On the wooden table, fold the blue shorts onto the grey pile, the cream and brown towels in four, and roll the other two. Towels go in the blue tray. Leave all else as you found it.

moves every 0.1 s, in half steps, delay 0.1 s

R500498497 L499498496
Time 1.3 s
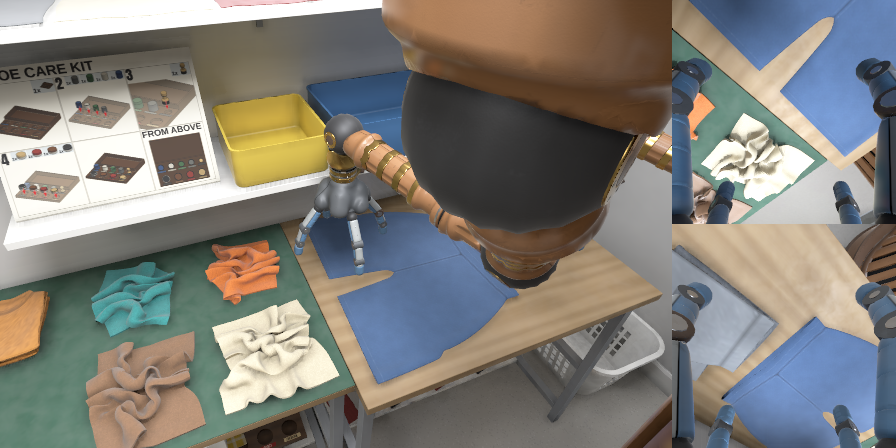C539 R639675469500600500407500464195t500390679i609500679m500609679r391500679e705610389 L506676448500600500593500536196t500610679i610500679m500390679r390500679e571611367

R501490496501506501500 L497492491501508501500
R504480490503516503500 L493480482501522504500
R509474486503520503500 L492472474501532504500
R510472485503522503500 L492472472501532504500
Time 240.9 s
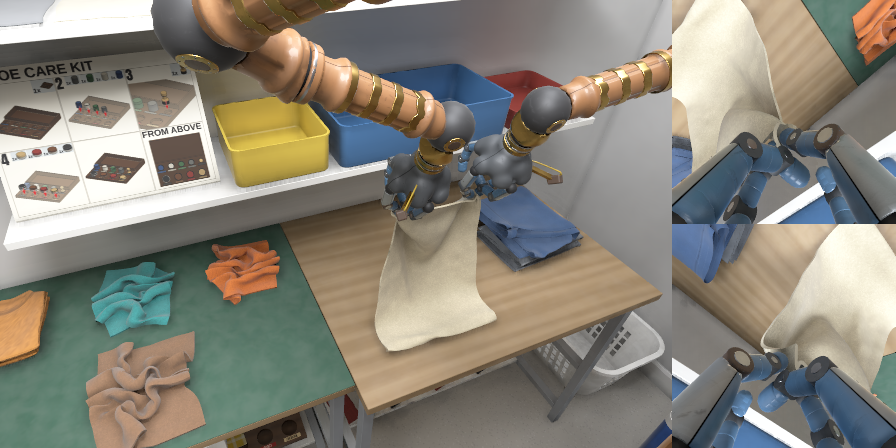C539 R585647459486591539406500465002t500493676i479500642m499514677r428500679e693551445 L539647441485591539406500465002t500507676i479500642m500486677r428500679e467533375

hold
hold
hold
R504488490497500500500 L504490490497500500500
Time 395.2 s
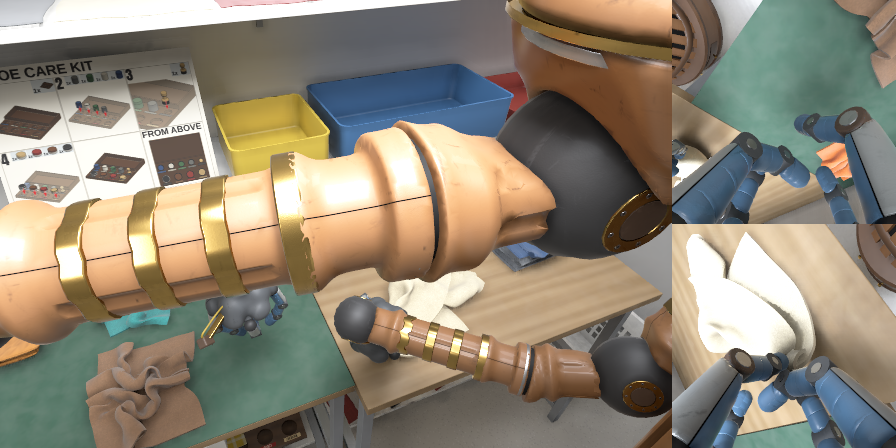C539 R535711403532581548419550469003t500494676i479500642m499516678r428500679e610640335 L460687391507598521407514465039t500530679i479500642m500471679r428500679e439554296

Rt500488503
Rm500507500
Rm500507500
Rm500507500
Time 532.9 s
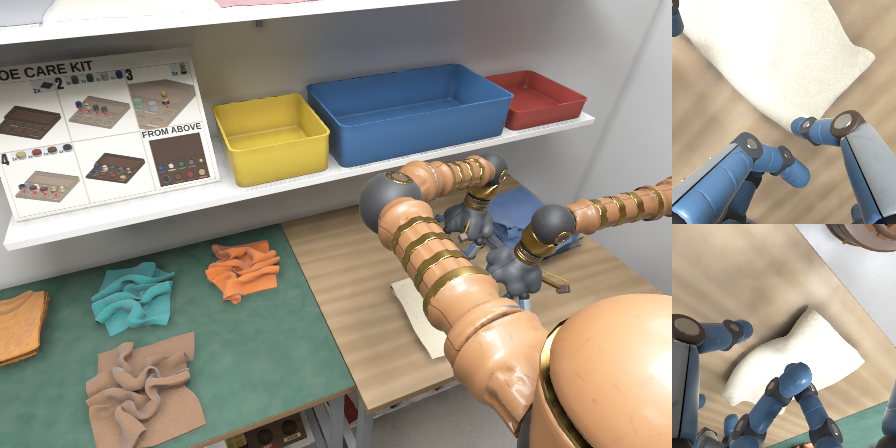C539 R597708427478597509408482465053t500441679i639500661m500513679r520500642e715626431 L583708463485599491408483465040t500525679i479500642m500465679r360500661e526610394

hold
R491498503496500496500 L473484484504500499500
R484496510492500491500 L445470470509500494500
R479494510490498490500 L433464465509500492500e410474465
R479492510490498490500 L435464465509500492500e417474464
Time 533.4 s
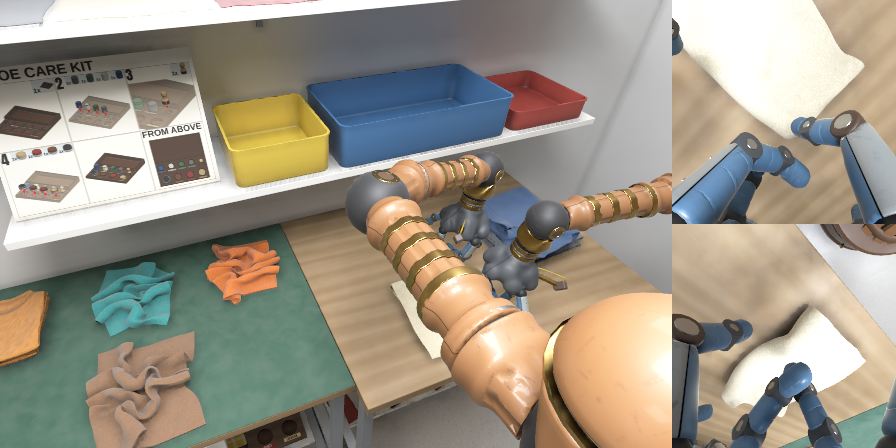C539 R596708428481598506407484466052t500440679i639500661m500512679r520500642e711624432 L577705460487599495408486465040t500525679i479500642m500465679r360500661e516607390

R483494511490498490500e459484518 L438464465507502493500e421478459
R484494513489498491500 L440466467506502494500e426484455
R483492514490498490500 L438464468507500493500
R481498510490500490500 L438470465507500493500
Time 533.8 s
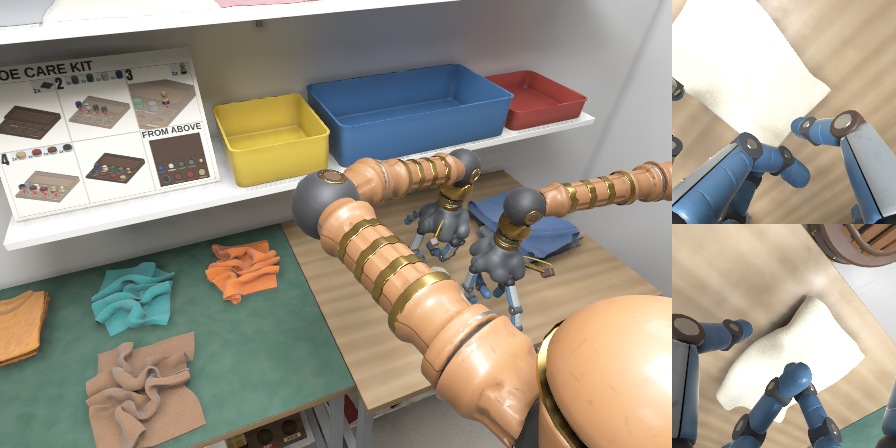C539 R592707431488599498407488465052t500440679i639500661m500512679r520500642e703621436 L563697453492600502407493465040t500525679i479500642m500465679r360500661e497601381

R481496510490500490500 L437466467507500493500
R483496511492498491500e476500507 L440466464507500493500e437478444
R487498510496498496500e470498507 L445466458509502497500
R491504508 L451464450507506502500
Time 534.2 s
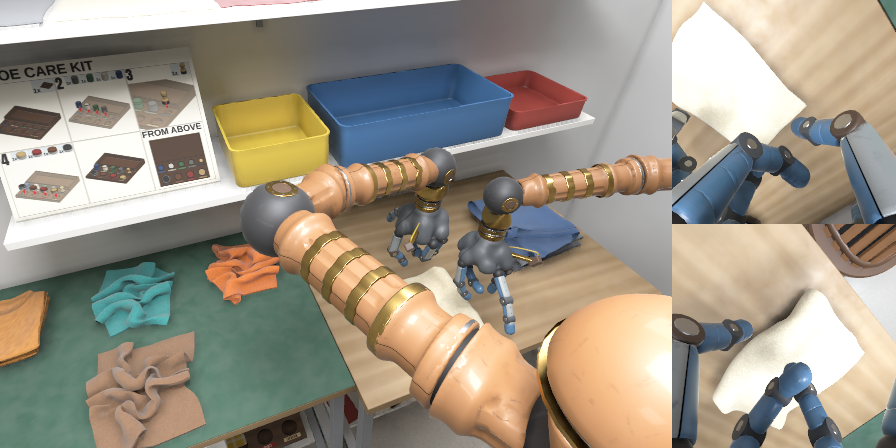C539 R588706433495599490407492465052t500440679i639500661m500512679r520500642e695620438 L550690446497600508406500465040t500525679i479500642m500465679r360500661e481597367

R494506508 L453464446508506503500
R494506508500500500500 L453462446508506503500e453474437
R491506508 L451464444507506502500e458472437
R493506510 L453466446507506502500e460472433
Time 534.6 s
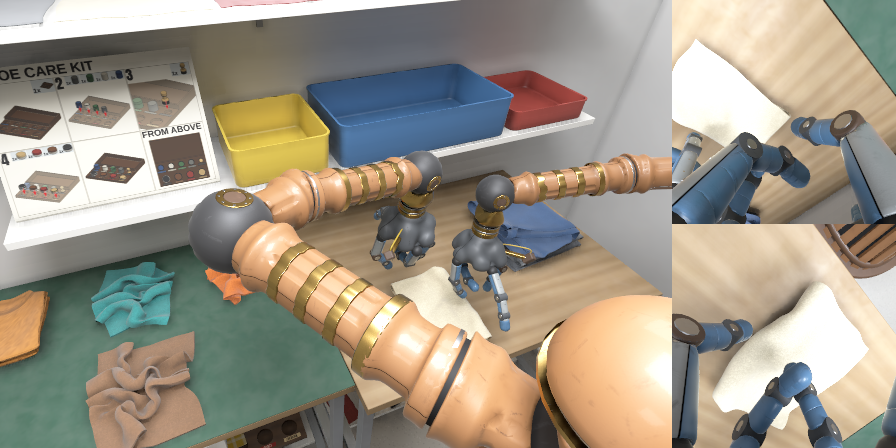C539 R586708436496599489407493465052t500440679i639500661m500512679r520500642e692620439 L539682435496599516405501469040t500525679i479500642m500465679r360500661e469590352

R494508508 L453466446508506503500
R494508508 L453464446508506503500
R494506511 L453464446508506503500
R496506510 L453466446508506503500e471476419
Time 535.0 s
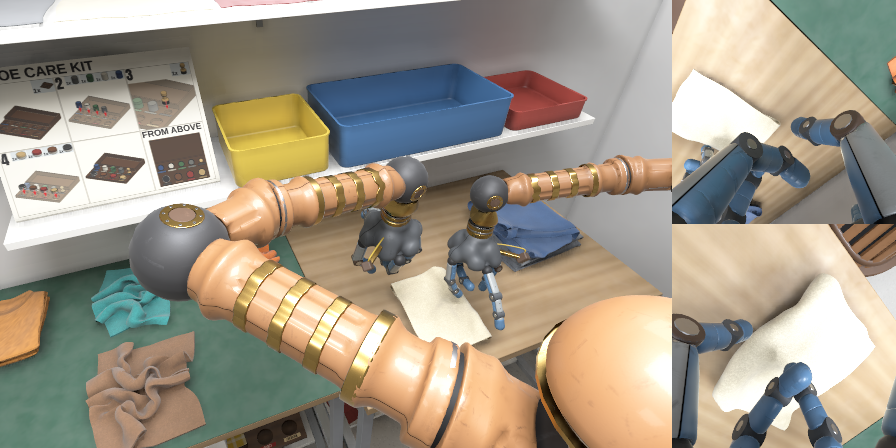C539 R584710438497599489407493465052t500440679i639500661m500512679r520500642e690621439 L528674423495597523403501474040t500525679i479500642m500465679r360500661e459584334

R494506508 L454464447507506502500
R494506508 L453464446506506503500
R494506508 L453464446508506503500
R494510508 L454466444508506503500
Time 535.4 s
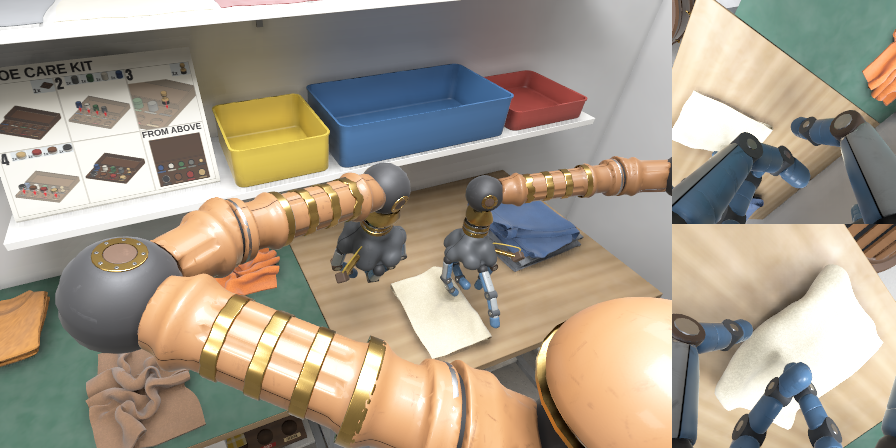C539 R583711440497599489407493465052t500440679i639500661m500512679r520500642e688622439 L517666411494595530402501479040t500525679i479500642m500465679r360500661e453579314

R497522506 L454466441504504501500e491480408
R501536501 L456466437e497476408
R503542500 L457464436e501480407
R504540499 L460468439
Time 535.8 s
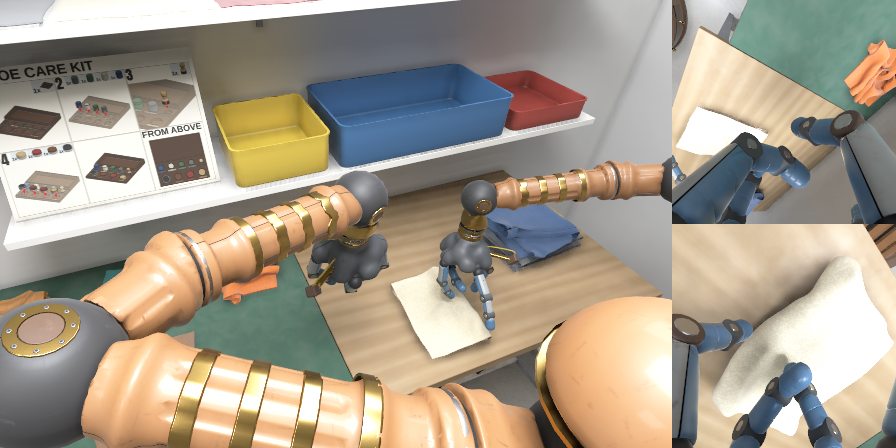C539 R582717442497599489407493465052t500440679i639500661m500512679r520500642e686625439 L506659398494594534402501482040t500525679i479500642m500465679r360500661e451574290

R503524497 L476480462
hold
hold
hold
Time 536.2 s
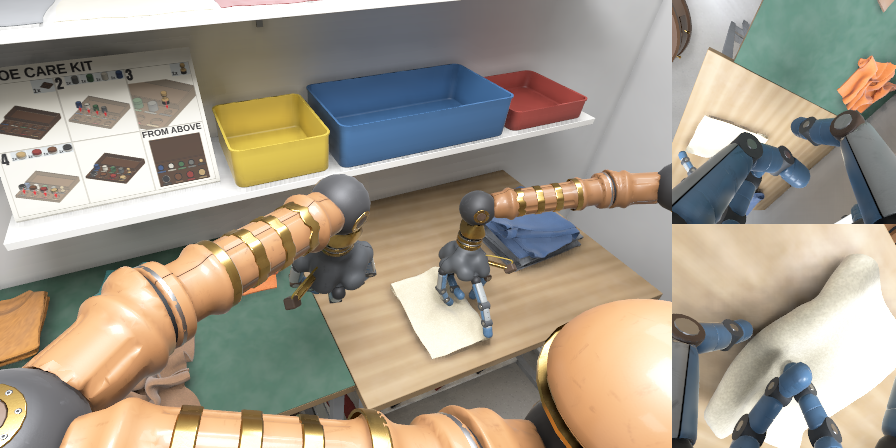C539 R582722441497599489407493465052t500440679i639500661m500512679r520500642e685629438 L500654390494594534402501482040t500525679i479500642m500465679r360500661e451572277

hold
hold
hold
R504498499 L506498497
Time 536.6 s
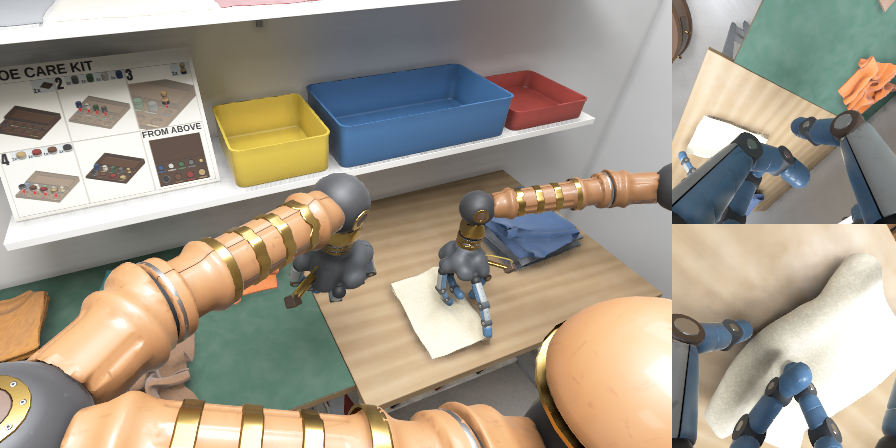C539 R582722442496599489407493465052t500440679i639500661m501512679r520500642e685629438 L500654390494594534402501482040t500525679i479500642m500465679r360500661e451572278

R506498500
hold
hold
R501498499
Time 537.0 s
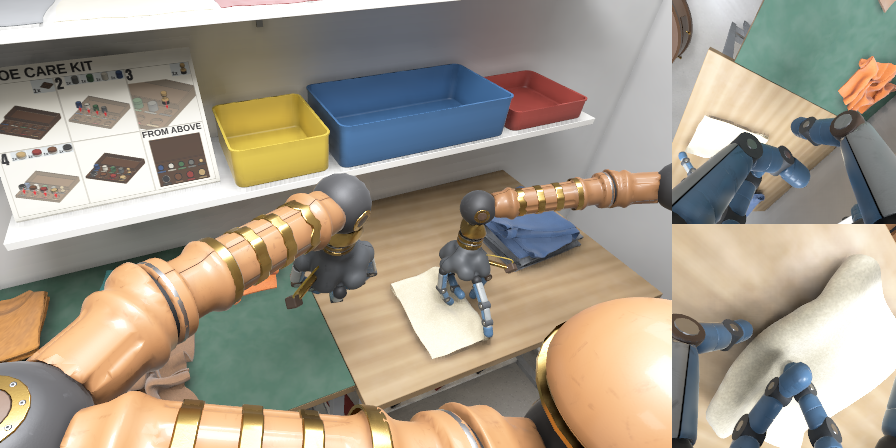C539 R582722442496599489407493465052t500440679i639500661m500512679r520500642e686628438 L501654390494594534402501482040t500525679i479500642m500465679r360500661e451572278

R501500499
R501502499
hold
hold
R503500500
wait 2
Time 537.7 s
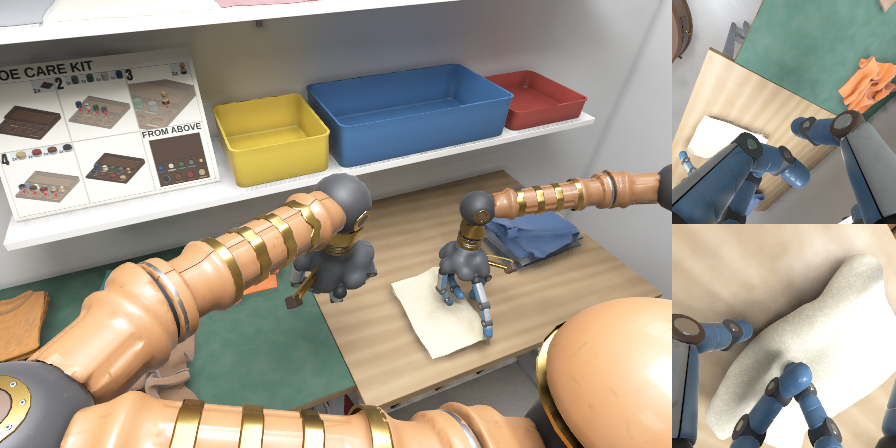C539 R582723442496599489407493465052t500440679i639500661m501512679r520500642e686629438 L500654390494594534402501482040t500525679i479500642m500465679r360500661e451572278

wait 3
R503500500
hold
hold
R503500497
hold
R501502499
R503504500
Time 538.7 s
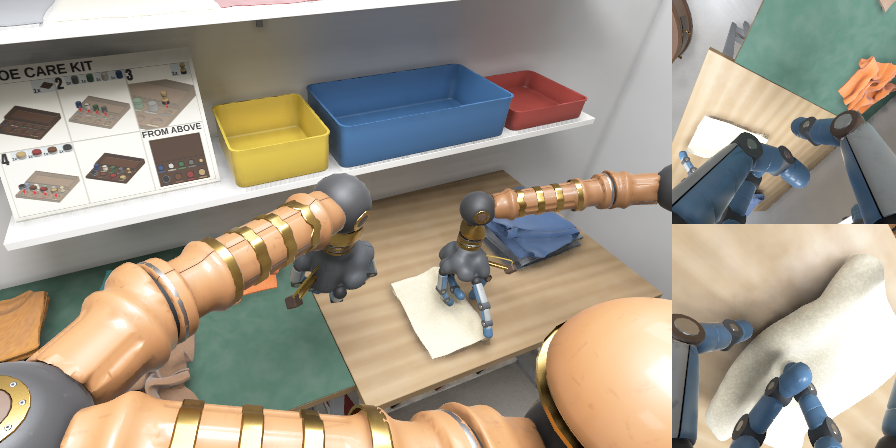C539 R582723442496599489407493465052t500440679i639500661m500512679r520500642e686629438 L500654390494594534402501482040t500525679i479500642m500465679r360500661e451572278

hold
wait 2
R501502499
R501504499
hold
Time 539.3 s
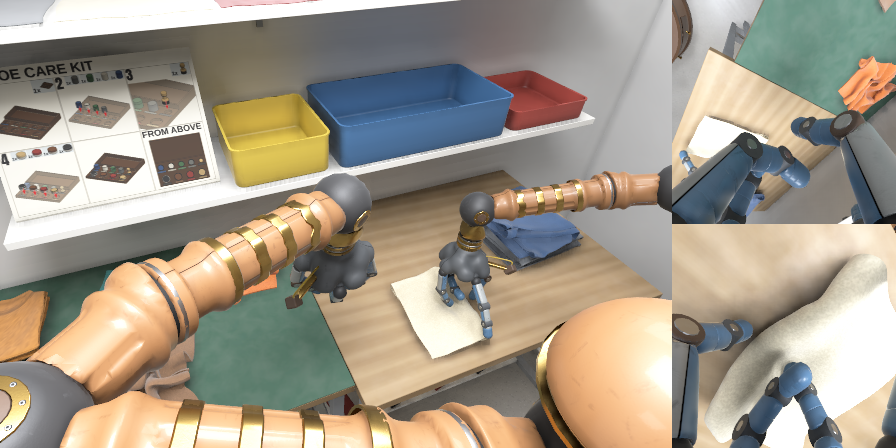C539 R582724442496599489407493465052t500440679i639500661m501512679r520500642e686629437 L501654390494594534402501482040t500525679i479500642m500465679r360500661e451572278

Rm499500500
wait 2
R504504499
R504506499
hold
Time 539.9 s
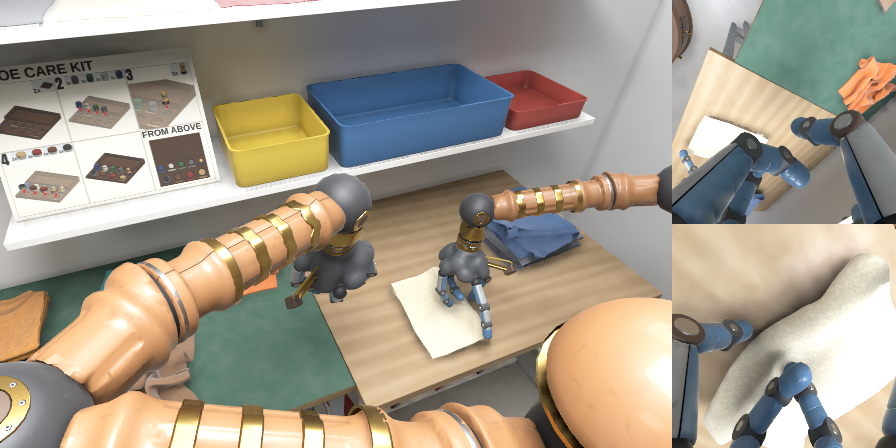C539 R582724442496599489407493465052t500440679i639500661m501512679r520500642e686630437 L500654390494594534402501482040t500525679i479500642m500465679r360500661e451572278

hold
R503504500499500504500
R504504499497500508500
Re511504497
hold
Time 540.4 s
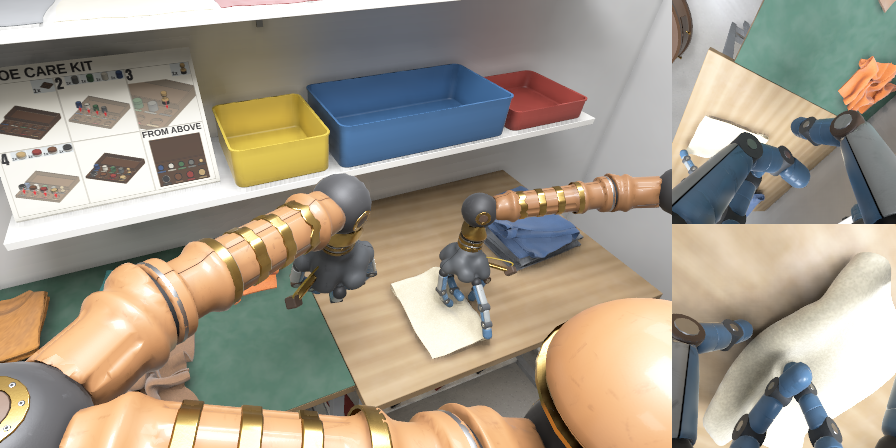C539 R582725442493599488407489465051t500440679i639500661m501511679r520500642e688631437 L500655390494594534402501482040t500525679i479500642m500465679r360500661e451572278

R503502500
hold
Rt500507500
Rt500515500
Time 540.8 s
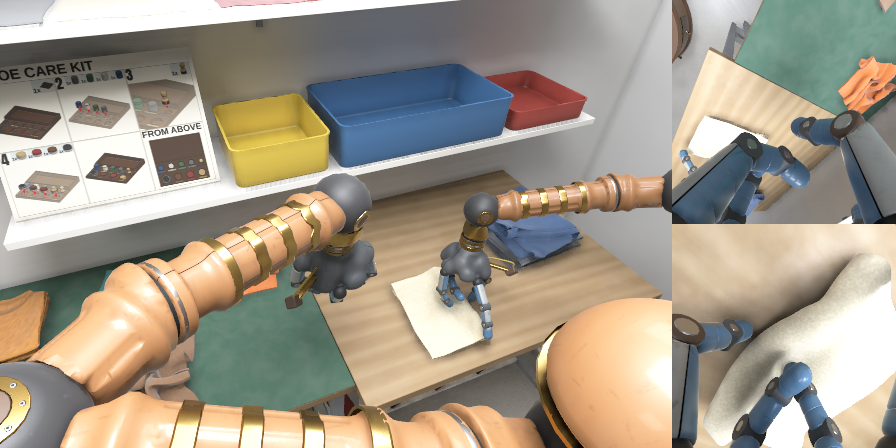C539 R582724442492599488407489465052t500440679i639500661m501512679r520500642e688631437 L500654390494594534402501482040t500525679i479500642m500465679r360500661e451572278

hold
hold
hold
hold
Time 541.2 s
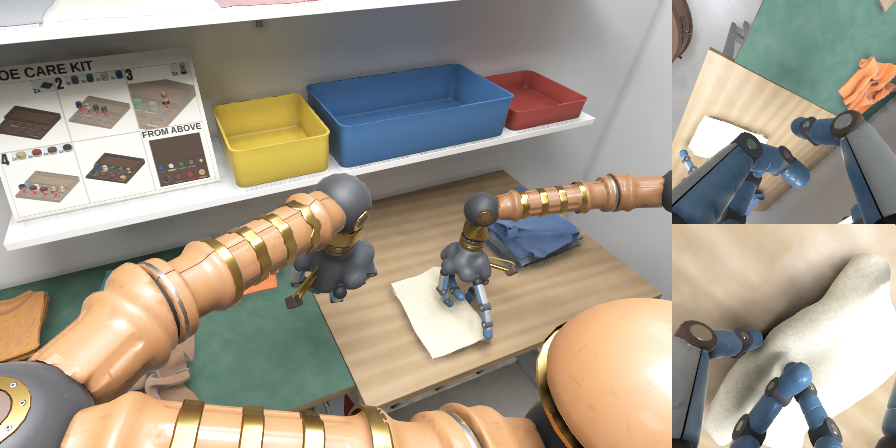C539 R582724442492599488407488465037t500455679i639500661m501512679r520500642e688631437 L501654390494594534402501482040t500525679i479500642m500465679r360500661e451572278

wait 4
Rt500511502
hold
Rt500513500
Rt500510498
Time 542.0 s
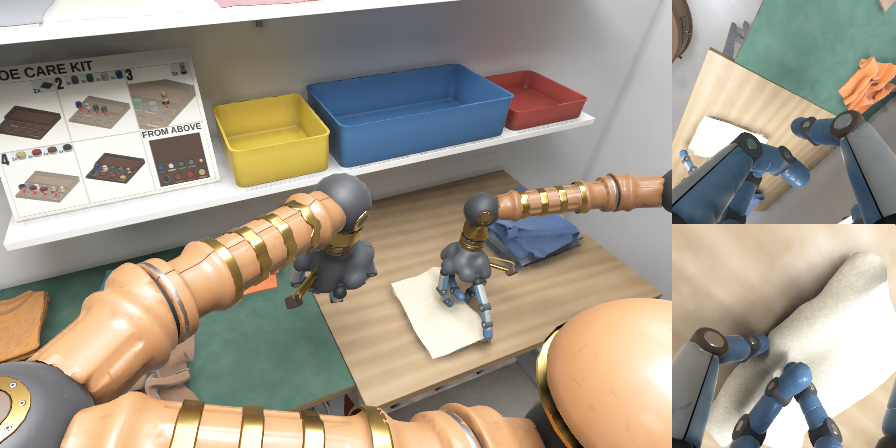C539 R582724442492599488407489465028t500464681i639500661m501512679r520500642e688631437 L500654390494594534402501482040t500525679i479500642m500465679r360500661e451572278

hold
hold
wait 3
Rt500512500m499486492
Rt500514498
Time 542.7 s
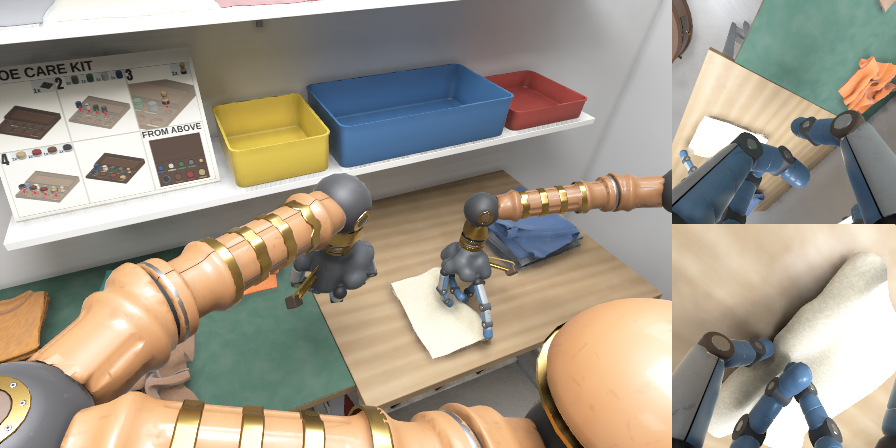C539 R582724442492599488407489465021t500471679i639500661m501512679r520500642e688631437 L501654390494594534402501482040t500525679i479500642m500465679r360500661e451572278

Rt500516496
Rt500521491m500489493
Rt500521491
Rt500521490
